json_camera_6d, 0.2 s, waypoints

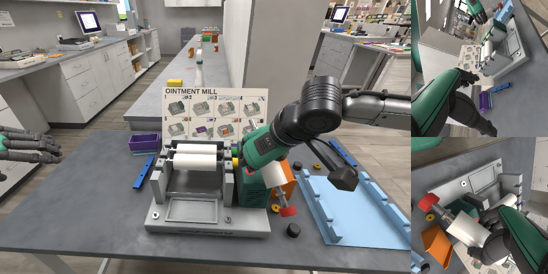R 152 58 447, 40 23 89, -86 43 28, 42, tips 17 18 125, 20 75 125, 4 75 125, -12 74 122, -27 71 109. L -383 65 390, 7 42 91, -93 35 -9, 96, tips 15 12 123, 21 -106 124, 4 -106 125, -13 -107 122, -28 -104 102. Base. Head 3 30. Camera 1340, 0 -82 -58
{"right": {"position": [0.152, 0.058, 0.447], "rotation": [0.318, 0.872, -0.372, -0.858, 0.432, 0.279], "gripper": 0.042, "thumb": [0.017, 0.018, 0.125], "index": [0.020, 0.075, 0.125], "middle": [0.004, 0.075, 0.125], "ring": [-0.012, 0.074, 0.122], "little": [-0.027, 0.071, 0.109]}, "left": {"position": [-0.383, 0.065, 0.390], "rotation": [0.359, 0.837, -0.412, -0.931, 0.353, -0.095], "gripper": 0.096, "thumb": [0.015, 0.012, 0.123], "index": [0.021, -0.106, 0.124], "middle": [0.004, -0.106, 0.125], "ring": [-0.013, -0.107, 0.122], "little": [-0.028, -0.104, 0.102]}, "base": [0.000, 0.000, 0.000], "head": [0.048, 0.517]}

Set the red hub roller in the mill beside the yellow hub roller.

{"right": {"position": [0.050, 0.041, 0.462], "rotation": [0.839, 0.490, -0.235, -0.486, 0.870, 0.082], "gripper": 0.027, "thumb": [0.017, 0.071, 0.100], "index": [0.020, 0.045, 0.116], "middle": [0.005, 0.058, 0.120], "ring": [-0.012, 0.067, 0.120], "little": [-0.026, 0.069, 0.109]}, "left": {"position": [-0.384, 0.066, 0.390], "rotation": [0.359, 0.837, -0.412, -0.931, 0.353, -0.093], "gripper": 0.096, "thumb": [0.015, 0.012, 0.123], "index": [0.021, -0.106, 0.124], "middle": [0.004, -0.106, 0.125], "ring": [-0.013, -0.107, 0.122], "little": [-0.028, -0.104, 0.102]}, "base": [0.000, 0.000, 0.001], "head": [0.048, 0.517]}
